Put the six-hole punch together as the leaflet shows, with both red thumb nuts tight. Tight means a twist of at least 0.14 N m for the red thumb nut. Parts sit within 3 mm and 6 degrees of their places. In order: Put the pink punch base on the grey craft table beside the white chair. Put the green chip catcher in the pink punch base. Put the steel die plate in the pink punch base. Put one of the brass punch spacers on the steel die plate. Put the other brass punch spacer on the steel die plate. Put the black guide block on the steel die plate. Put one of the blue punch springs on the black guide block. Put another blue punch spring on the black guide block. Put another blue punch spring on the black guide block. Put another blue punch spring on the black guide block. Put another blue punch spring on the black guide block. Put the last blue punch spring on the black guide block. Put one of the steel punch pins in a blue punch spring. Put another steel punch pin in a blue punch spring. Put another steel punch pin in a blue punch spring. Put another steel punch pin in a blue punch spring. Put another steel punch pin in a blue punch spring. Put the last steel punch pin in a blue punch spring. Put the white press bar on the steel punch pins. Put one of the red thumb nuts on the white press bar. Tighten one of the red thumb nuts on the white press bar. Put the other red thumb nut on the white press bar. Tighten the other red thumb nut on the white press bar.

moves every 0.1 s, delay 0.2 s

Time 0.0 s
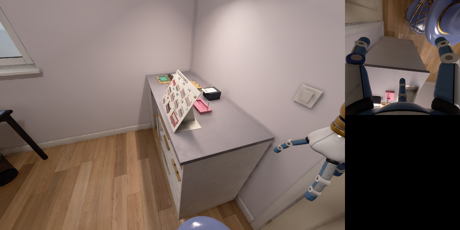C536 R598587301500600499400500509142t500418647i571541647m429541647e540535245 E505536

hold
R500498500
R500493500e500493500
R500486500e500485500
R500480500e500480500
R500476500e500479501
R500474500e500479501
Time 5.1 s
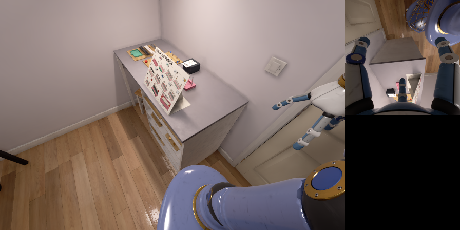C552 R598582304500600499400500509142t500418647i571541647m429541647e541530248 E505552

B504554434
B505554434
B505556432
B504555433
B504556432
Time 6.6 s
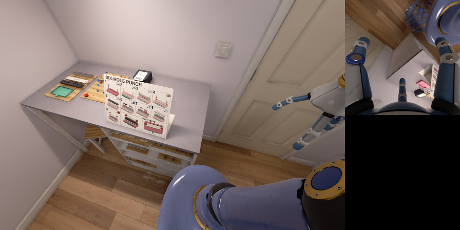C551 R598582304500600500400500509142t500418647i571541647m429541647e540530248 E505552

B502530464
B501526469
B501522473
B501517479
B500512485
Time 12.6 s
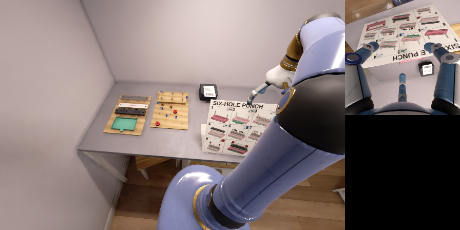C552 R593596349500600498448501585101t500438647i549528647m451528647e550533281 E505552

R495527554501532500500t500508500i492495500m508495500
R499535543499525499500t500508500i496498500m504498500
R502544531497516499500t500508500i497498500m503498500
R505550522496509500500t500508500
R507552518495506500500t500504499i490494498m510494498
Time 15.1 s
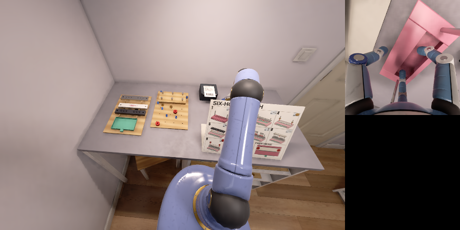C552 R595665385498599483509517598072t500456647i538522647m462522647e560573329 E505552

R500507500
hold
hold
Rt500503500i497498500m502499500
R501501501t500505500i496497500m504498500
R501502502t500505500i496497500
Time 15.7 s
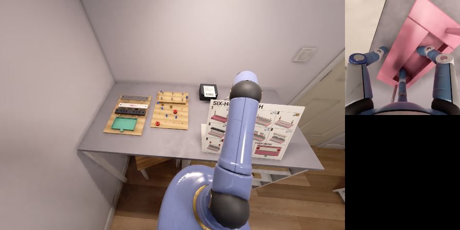C552 R595668385498599483509517598071t500456647i538522647m462522647e561574330 E505552

R500502503t500501500i495498500m504498500
R500502503i495498500m504498500
R500502503i495498500m504498500
R500503502t500501499i495498500m504498500
R500503502i495498500m504498500
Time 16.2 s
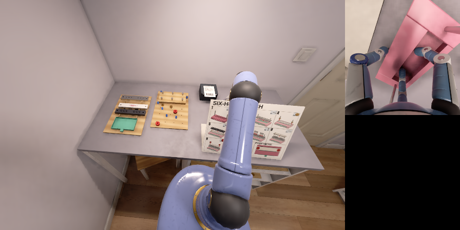C552 R595668386499599483509517598063t500456647i532518647m466519646e561576330 E505552

Rt500501499i495498500m504499500
Rt500501500i495498500m505499500
Rt500501500i495498500m504499500
Rt500501500i496498500m504499500
Ri496498500m504499500
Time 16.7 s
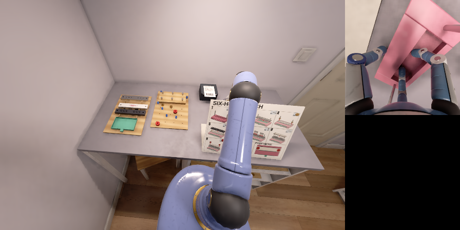C552 R595669387499599484509516598056t500453647i525514646m471516646e561576330 E505552

Rt500501500i496498500
Ri496498500m504499501
Ri496498500
Ri496498500m504499501
Ri496498500m504498500
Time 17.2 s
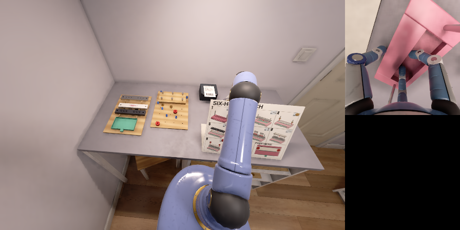C552 R595669387499599484509516598050t500453647i520511646m475514646e561576330 E505552

Rt500501500i496498500m504498500
Ri496498500m504498500
Ri496498500m504498500
Ri496498500m504499501
Ri496498500m504499501
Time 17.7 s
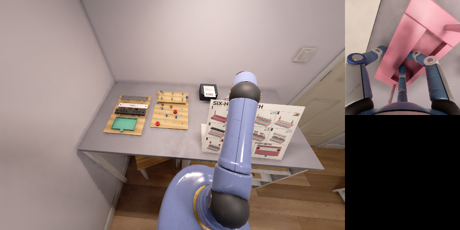C552 R595669387499599484509516598042t500452647i514508646m480511646e561576330 E505552

Ri496497500m504498500
Rt500501500i495497500m504498500
Ri495497500m504498500
Rt500501500i495497500m504498500
Ri495496499m504498500
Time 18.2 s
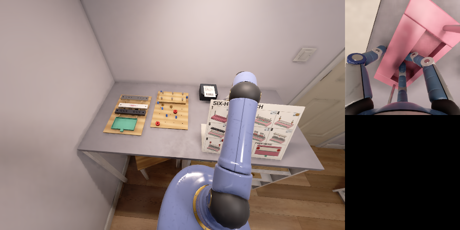C552 R595669387499599484509516598035t500452647i510506647m486508647e561576330 E505552

Rt500501500i495496499m505497500
Rm505497500
Rt500500499m505497500
Rm506496499
Rt500506499i491494495m508495495
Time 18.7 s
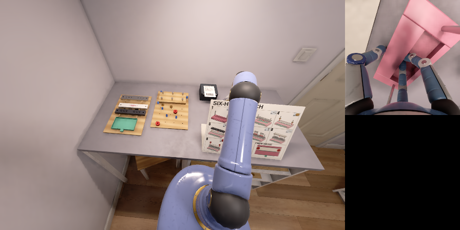C552 R595669387498599484509516598030t500451647i508505648m491506648e561576330 E505552

Rt500518497i478487484m519488485
Rt500529494i469482473m528483474
R501500498t500531492i468481470m530482472
R501496499t500531491i468481470m530482472
R501493499
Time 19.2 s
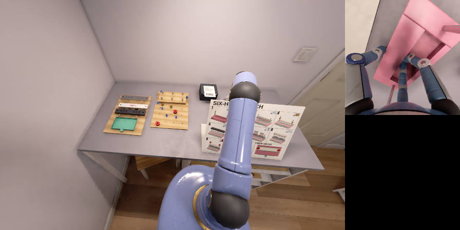C552 R595669387498599484509517598023t500453646i505504646m495504646e561576330 E505552

R501490499
R501488500
R500490500t500529492
R500493500
R500491500
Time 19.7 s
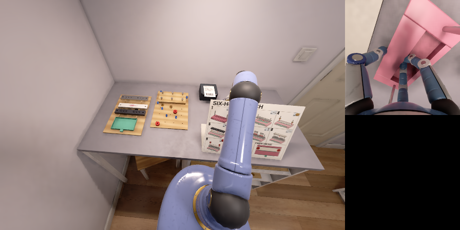C552 R595667386498599483509517598023t500455646i505505646m495505646e561575330 E505552

hold
hold
R487493500501500500500
R473490501502500500500
R461488501e476483496
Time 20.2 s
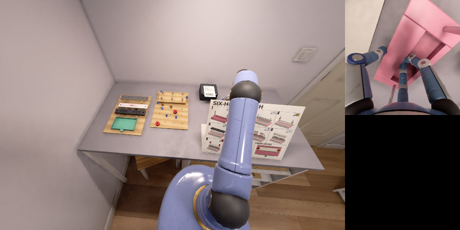C552 R595666386498599483509517598023t500455646i505505646m495505646e560574329 E505552

R457487501502500500500
R455487501502501500500
R454488500502501501500
R454489500
R455489501
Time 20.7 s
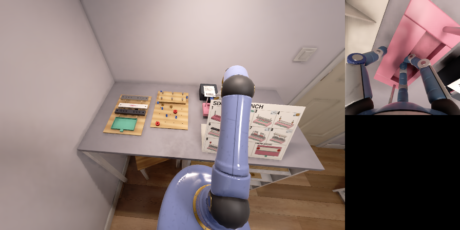C552 R573662387498599486510514598023t500455646i505505647m495505646e547565326 E505552

R456490500
R455491500
R454491500
R455491500
R455491500
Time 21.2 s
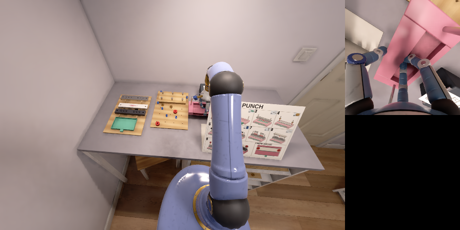C552 R549659388498599486510514599023t500455646i505505647m495505646e536562324 E505552

R455491499
R457492495
R460493490
R463493484
R466493479
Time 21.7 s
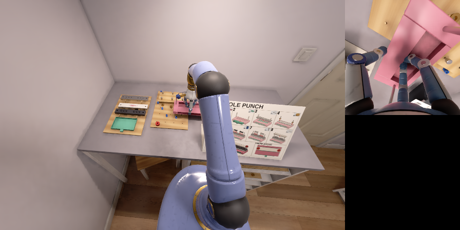C552 R523657386498599486510514599023t500455646i505505647m495505646e526560321 E505552

R470495472
R473495467
R474496463e487482477
R474495462
R475496462
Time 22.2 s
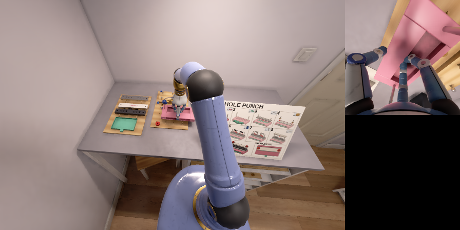C552 R508657373498599487509513599023t500455646i505505647m495505646e519552311 E505552

R475496462
R475496462
R475496462
R477500463
R479505466
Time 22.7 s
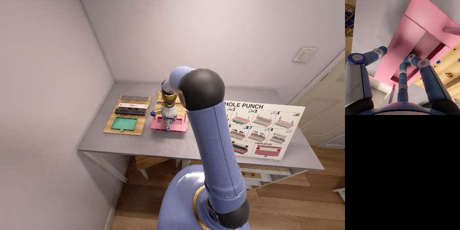C552 R494657353498599487509513599023t500455646i505505647m495505646e515545299 E505552

R482510471
R486514477
R492513484
R495510489
R498503494
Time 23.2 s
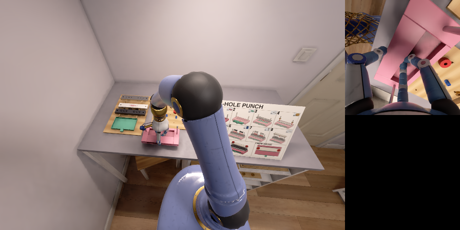C552 R484664338498599487509514599023t500455646i505505647m495505646e511544295 E505552

hold
hold
R501497500502500499500
R500498500504499498500
R500500499
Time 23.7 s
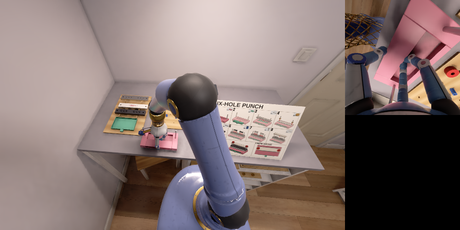C552 R483667336498599486509514599023t500455646i505505647m495505646e510545295 E505552

R501501499
R501502500
R500501500
hold
hold
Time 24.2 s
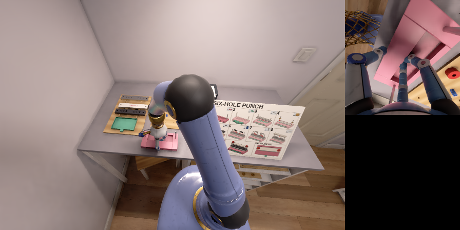C552 R483669336500599489509511599023t500455646i504505646m495505646e508545296 E505552

R500496500
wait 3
R500500500500500500500t500528492i471481473m528482474
Rt500518497i490492490m509493490
Rt500505500i521510500m480510500
Rt500499501i532516501m471515501
Rt500498501i534516502m465518502
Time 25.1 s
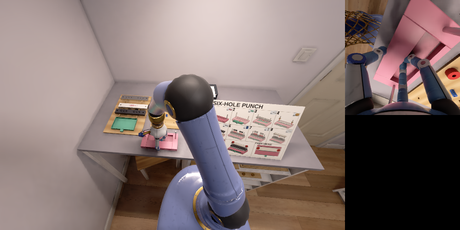C552 R483669336500599489508511599025t500455646i504506645m493506645e508546296 E505552

Ri533517499m470516500
Rt500499500i526514497m477513498
Ri519511497m484509498
Rm491505499
Rt500505499i490495502m509495501
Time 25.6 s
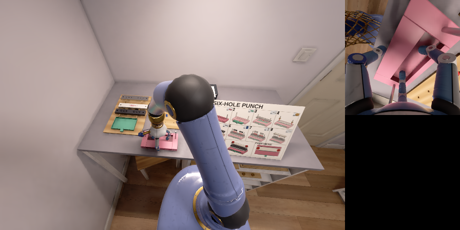C552 R483669336500599489509511599088t500452647i548527645m454526645e508545296 E505552

Rt500511498i478488501m519489500
Rt500515497i473485499m525486498
R501498500
R501488501i490494499m508496499
R500477502t500497501i511506503m488507503
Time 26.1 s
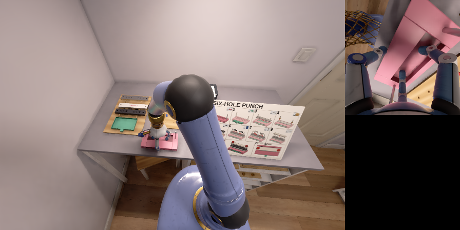C552 R483669335500599489508511599061t500456646i532518644m469517644e509545296 E505552

R500466502t500493501i514508503
R499460500501500500500t500491501m488507502
R496454501t500497500
R489457504
R476472509501501499500
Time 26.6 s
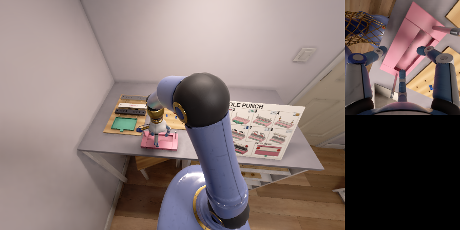C552 R483653336499600491509509599076t500453646i539523647m460523646e515538286 E505552

R463488513502501499500
R452501517502500500500
R447509519502500500500
R445512520503501500500
R445512519503500501500
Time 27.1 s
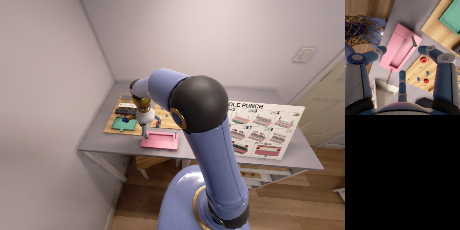C552 R465644343500600493510507599078t500453646i540523647m459523646e505544291 E505552

R445512519503500501500
R446512520503500501500
R449512519503500501500
R456511515503500501500
R468513511
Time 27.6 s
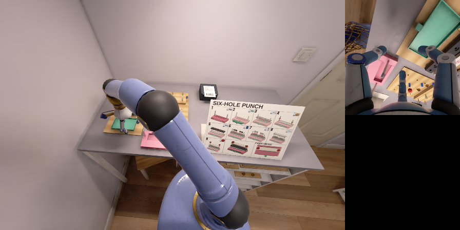C552 R436650354501600497510502599078t500453646i540523647m459523646e487564300 E505552

R479514508
R489515505
R496512502501500501500
hold
hold
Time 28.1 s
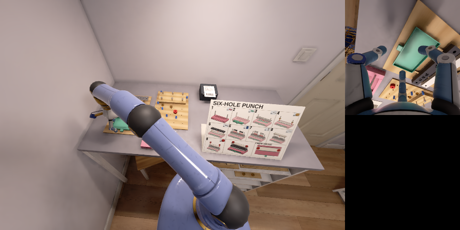C552 R423657358501600500510500599078t500453646i540523647m459523646e481577304 E505552

hold
R502509499t500502500i498499500m501499500
R503517499t500507500i494497500m506496500
R503520499t500512500i490494500m510494500
R502519499t500512500i490494500m510494500
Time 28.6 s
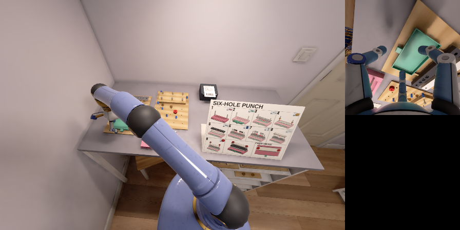C552 R424660358501600500510500599076t500454647i540523647m460523646e480577304 E505552

R501516499t500502500i498499500m502499500
R500513500500500501500t500506499i492495498m508496498
R500507500t500503500i497498500m504498500
Rt500504499i495497499m505497499
Rt500509498i490494497m510494497
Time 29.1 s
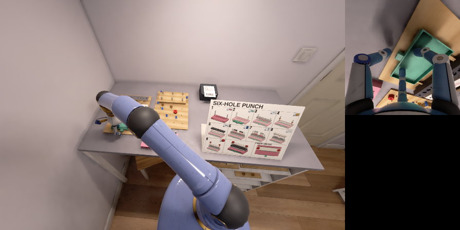C552 R424669358500600500510500599050t500467646i528516646m471517646e480579305 E505552

Rt500512496i486492495m514492495
Rt500497501i503502501m497502501
Rm492505503
Ri510506504
R500500500t500505501i496498502m503498502
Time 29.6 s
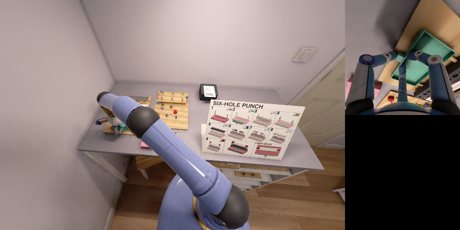C552 R424669358500600500510500599035t500473645i521512644m478513644e480579305 E505552

Rt500511500i491495501m508495501
Rt500512500i491495500m509495501
Rt500503499i496497498m504498499
Rt500506497i492495496m507496496
Rt500510495i487493493m512493493
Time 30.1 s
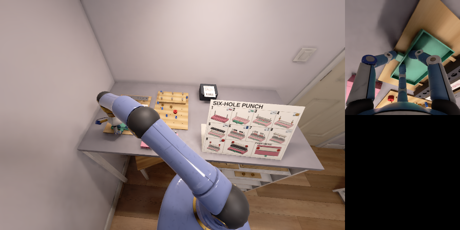C552 R424669358500600500510500599027t500478647i518511647m481511647e480579305 E505552

Rt500511495i487492493m512493494
Rt500513495i491492495m509493496
R500495500i495492497m504493498
R500486500t500513495i497492498m503492498
R500476500t500513494i497491497
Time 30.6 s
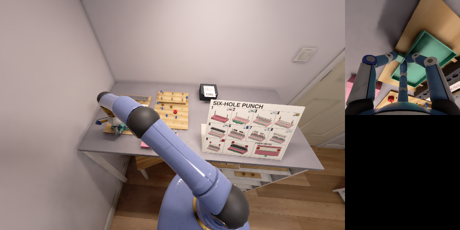C552 R424669358500600500510500599016t500479646i510509643m490509643e480579305 E505552

R501467500
R502459498501500500500i497490496m502491497
R506453494
R514457485501500499500
R525471474501500499500t500513494i498490497m501491497e518458473
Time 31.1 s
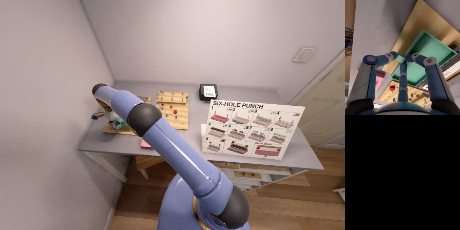C552 R425650357499600501510499599016t500479646i510509643m489509643e484569302 E505552

R535484465501500499500
R541491458501500499500
R544495455501500499500i499489497m500491498
R545497454501500499500t500513495i492493495m507494496
R544497454501500499500
